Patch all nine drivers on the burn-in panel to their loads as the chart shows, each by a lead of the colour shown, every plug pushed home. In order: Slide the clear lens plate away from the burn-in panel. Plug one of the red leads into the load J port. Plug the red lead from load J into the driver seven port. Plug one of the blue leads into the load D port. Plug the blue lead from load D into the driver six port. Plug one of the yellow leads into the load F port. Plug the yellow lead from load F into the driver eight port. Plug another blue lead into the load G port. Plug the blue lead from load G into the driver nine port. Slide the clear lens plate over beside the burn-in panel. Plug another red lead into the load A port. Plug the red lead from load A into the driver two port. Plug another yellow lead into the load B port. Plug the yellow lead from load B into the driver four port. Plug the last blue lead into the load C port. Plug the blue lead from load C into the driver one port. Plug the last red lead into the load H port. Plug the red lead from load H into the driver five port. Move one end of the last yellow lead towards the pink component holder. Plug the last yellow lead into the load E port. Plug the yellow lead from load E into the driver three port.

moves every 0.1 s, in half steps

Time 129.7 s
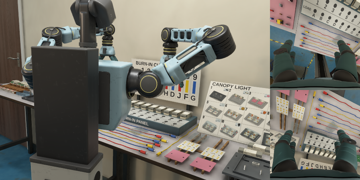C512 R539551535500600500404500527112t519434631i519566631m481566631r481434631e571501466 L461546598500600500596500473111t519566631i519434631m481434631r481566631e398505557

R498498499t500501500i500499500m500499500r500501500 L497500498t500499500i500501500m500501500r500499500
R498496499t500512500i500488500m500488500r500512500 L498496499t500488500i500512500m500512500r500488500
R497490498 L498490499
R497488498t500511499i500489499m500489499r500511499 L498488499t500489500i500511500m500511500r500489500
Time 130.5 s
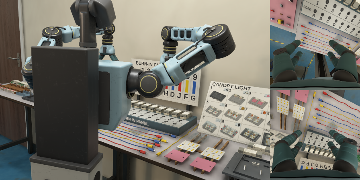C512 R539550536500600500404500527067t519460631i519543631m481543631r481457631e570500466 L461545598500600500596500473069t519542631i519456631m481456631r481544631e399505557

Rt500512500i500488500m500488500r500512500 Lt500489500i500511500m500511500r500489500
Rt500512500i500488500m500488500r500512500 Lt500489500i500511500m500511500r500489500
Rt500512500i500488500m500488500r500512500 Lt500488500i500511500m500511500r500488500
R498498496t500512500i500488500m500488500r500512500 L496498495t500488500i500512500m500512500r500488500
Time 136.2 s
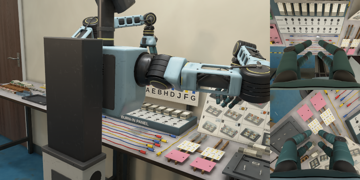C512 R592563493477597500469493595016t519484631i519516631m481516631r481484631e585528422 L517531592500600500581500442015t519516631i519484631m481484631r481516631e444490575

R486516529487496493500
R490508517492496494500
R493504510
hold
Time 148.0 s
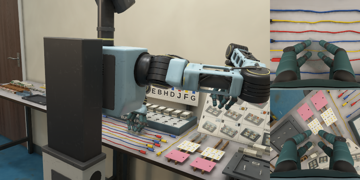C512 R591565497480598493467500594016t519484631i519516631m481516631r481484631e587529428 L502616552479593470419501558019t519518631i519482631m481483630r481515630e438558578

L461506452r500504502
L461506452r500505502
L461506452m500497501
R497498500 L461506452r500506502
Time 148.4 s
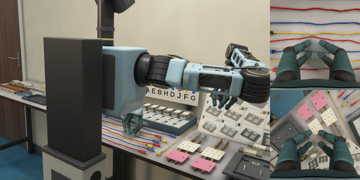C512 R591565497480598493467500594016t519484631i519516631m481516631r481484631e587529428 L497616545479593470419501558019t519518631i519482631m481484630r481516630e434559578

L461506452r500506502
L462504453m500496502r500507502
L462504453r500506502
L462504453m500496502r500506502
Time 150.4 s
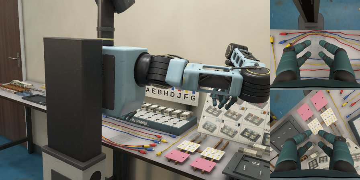C512 R591565497480598493467500594016t519484631i519516631m481516631r481484631e587529428 L488594533479593470419501558019t519518631i519482631m481482631r481518631e431553582

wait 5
L497500500
hold
L494500501
hold
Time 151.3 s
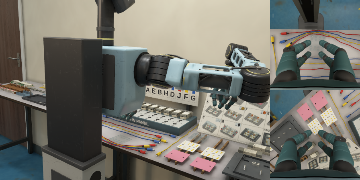C512 R591565497480598493467500594016t519484631i519516631m481516631r481484631e587529428 L488593533479593469419500558019t519518631i519482631m481482631r481518631e431552582

hold
hold
L498500499
L500500500500498500500i500501500m500501500r500498500
L505498506494492501500t500496499i500507498m500506498r500493498
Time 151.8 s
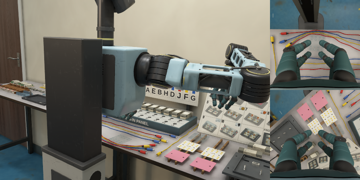C512 R591565497480598493467500594016t519484631i519516631m481516631r481484631e587529428 L488593533479593469418500558019t519518631i519483631m481482631r481517631e431552582

L513494517490482500500t500499500i500501500m500501500r500499500
L524488532482466501500t500496499i500507498m500507498r500493498
L536484546473452503500t500501501i500499501m500498501r500501501
L543482556468442504500t500500501i500498501m500499501r500502501
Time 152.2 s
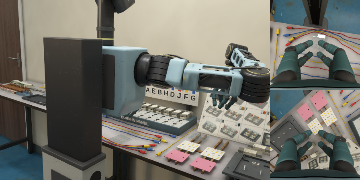C512 R591565497480598493467500594016t519484631i519516631m481516631r481484631e587529428 L493591538484588456409504542013t519516631i519487630m481486630r481513631e429552582

L548482560465436504500
L549480562465434504500r500502500
L547480564465432504500
L547480564463432503500
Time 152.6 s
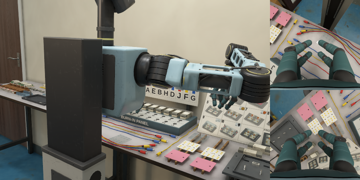C512 R591565497480598493467500594016t519484631i519516631m481516631r481484631e587529428 L500588546499579439401506510015t519516631i519484631m481484631r481516631e425553582

L546482563463432503500
L547488558463432500500
L546496548464434499500
L548518525461436492500
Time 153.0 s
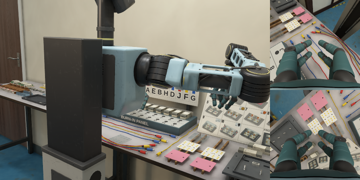C512 R591565497480598493467500594016t519484631i519516631m481516631r481484631e587529428 L510586556526563427405503469015t519516631i519484631m481484631r481516631e421556580

L548538502462438485500e457542474
L549558481462438477500
L548570468463438473500
L548576461464440471500
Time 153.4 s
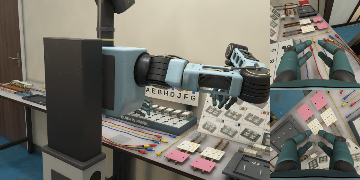C512 R591565497480598493467500594016t519484631i519516631m481516631r481484631e587530428 L519594554556543429421502439015t519516631i519484631m481484631r481516631e415563575

L547580460467446474500
L540582462474456478500
L532580469480470483500
L523570475487482488500
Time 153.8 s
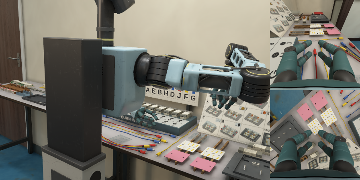C512 R591565497480598493467500594016t519484631i519516631m481516631r481484631e587530428 L526606549575526439437500423015t519516631i519484631m481484631r481516631e412575565

L515554479
hold
L503514492
hold
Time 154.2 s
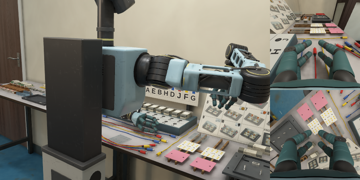C512 R591565497480598493467500594016t519484631i519516631m481516631r481484631e587530428 L528612548577523440439499421015t519516631i519484631m481484631r481516631e414579561

L498502499501500498500
hold
hold
hold
L502506497500502500500
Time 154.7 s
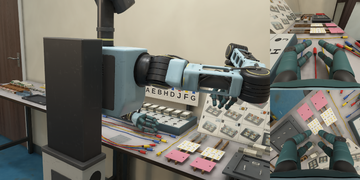C512 R591565497480598493467500594016t519484631i519516631m481516631r481484631e587530428 L528612548577523440439500421015t519516631i519484631m481484631r481516631e414579561

L504514495500504500500
L507524493500506500500
L507530493
L505528496500504500500
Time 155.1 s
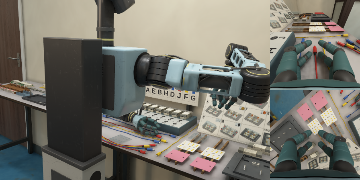C512 R591565497480598493467500594016t519484631i519516631m481516631r481484631e587530428 L529616547575522438437500423015t519516631i519484631m481484631r481516631e417580560

L502522497t500494500i500506500m500505500r500495500
hold
L498508499t500494500i500506500m500505500r500495500
Lt500494500i500506500m500506500r500494500
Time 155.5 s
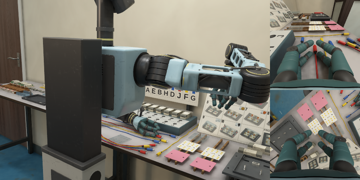C512 R591565497481598493467500594016t519484631i519516631m481516631r481484631e587530428 L529617547575522438436500423003t519510632i519490631m481486632r481514632e419581559

Lt500494499i500506499m500507499
Li500505500m500508499r500493499
L498506499t500497500m500509499r500492499
L500500497r500492499
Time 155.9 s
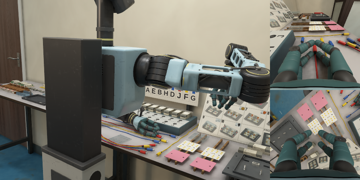C512 R591565497480598493467500594016t519484631i519516631m481516631r481484631e587530428 L529617547575522438436500423000t519506632i519493632m481489633r481511632e419581559

L500490497502500501500t500497499i500505498m500506498r500494498
L504468498505506504500t500495497i500508496m500508496r500493496e502480524
L513442499510514507500t500486493i500521489m500521489r500480489
L524414505519528514500t500478487i500532479m500532479r500468480
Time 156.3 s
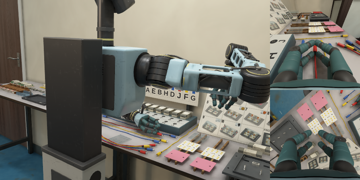C512 R591565497480598493467500594016t519484631i519516631m481516631r481484631e587530428 L531612546572526435433501426000t519505631i519494632m481492632r481509631e419579562

L532396511528540520500t500474484i500537473m500537473r500463474
L541382515536550526500t500475484i500537472
L543378516540554529500r500464474
L543386516546554531500
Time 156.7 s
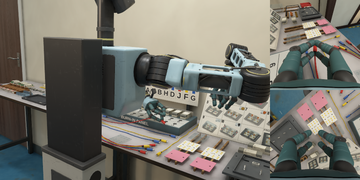C512 R591565497480598493467500594016t519484631i519516631m481516631r481484631e587529428 L537595548548547426416503446000t519504631i519494631m481492632r481508631e432567573

L541400515553548529500
L539424514561542525500
L539446511568534519500
L536464511570530516500e594404494
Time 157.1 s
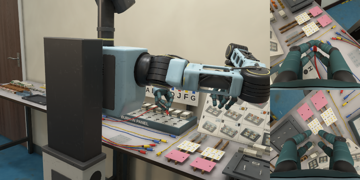C512 R591565497480598493467500594016t519484631i519516631m481516631r481484631e587529428 L543584551524574438405504468000t519504631i519494631m481492632r481508631e452551577

L535472510574528514500e585406485
L533476512575526512500
L532478514575526512500
L532480514575526512500
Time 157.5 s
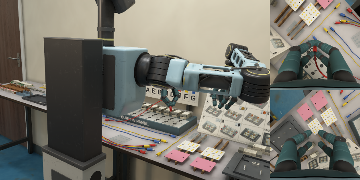C512 R591565497480598493467500594016t519484631i519516631m481516631r481484631e587529428 L549581554511595469401506485000t519504631i519494631m481492632r481508631e465537575

L532482514575526512500
L531486515573526511500
L530492517569524511500
L526512519556520508500
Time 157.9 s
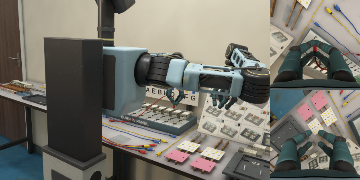C512 R591565497480598493467500594016t519484631i519516631m481516631r481484631e587530428 L554579557502600507400502501000t519504631i519494631m481492632r481508631e475527566

L523532519541516505500
L517546517523510502500
L511546513
L504534508
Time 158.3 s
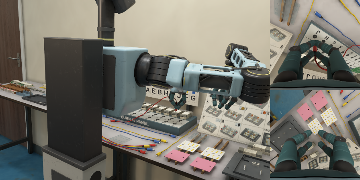C512 R591565497480598493467500594016t519484631i519516631m481516631r481484631e587530428 L557586560501598520400500506000t519504631i519494631m481492632r481508631e480528561

hold
hold
hold
hold
L494502491
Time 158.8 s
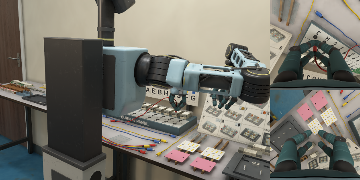C512 R591565497480598493467500594016t519484631i519516631m481516631r481484631e587530428 L557587561501598520400500507000t519504631i519494631m481492632r481508631e480529561

L494502481
L493504465503500500500
L495508456e508500489
L494518461503500500500e504502491
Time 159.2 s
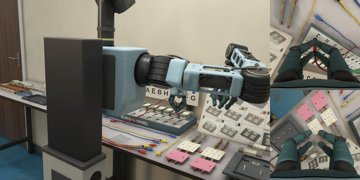C512 R591565497480598493467500594016t519484631i519516631m481516631r481484631e587529428 L557588557501598521400500507000t519504631i519494631m481492632r481508631e481529560

L495530476
L496544499501500498500
L497552518
L497548528
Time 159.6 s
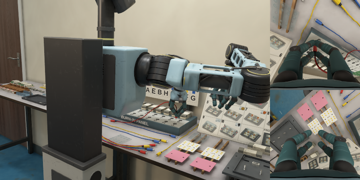C512 R591565497480598493467500594016t519484631i519516631m481516631r481484631e587529428 L557594555502597522400500507000t519504631i519494631m481492632r481508631e481532560

L498538530
L497528528
L496520522
L497514515
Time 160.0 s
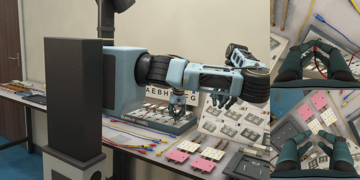C512 R591565497480598493467500594016t519484631i519516631m481516631r481484631e587529428 L557599559502598522400500507000t519504631i519494631m481492632r481508631e481534560

L496510509
L496508505
L498508503
L497510500
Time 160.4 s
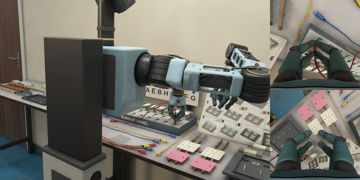C512 R591565497480598493467500594016t519484631i519516631m481516631r481484631e587529428 L557601561502597522400501507000t519504631i519494631m481492632r481508631e480535560

L497512500
L496512499
L497512500
hold
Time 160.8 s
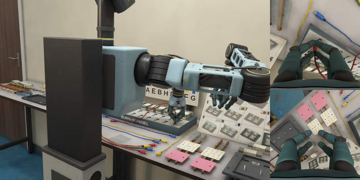C512 R591565497480598493467500594016t519484631i519516631m481516631r481484631e587529428 L557602561502597523400501507000t519504631i519494631m481492632r481508631e480536559

hold
hold
L496512499
L496516499
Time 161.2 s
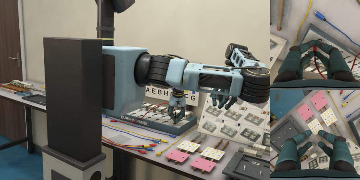C512 R591565497480598493467500594016t519484631i519516631m481516631r481484631e587529428 L557603561502597523400501507000t519504631i519494631m481492631r481508631e481536559

L496518499
L497520500
L497518500
hold
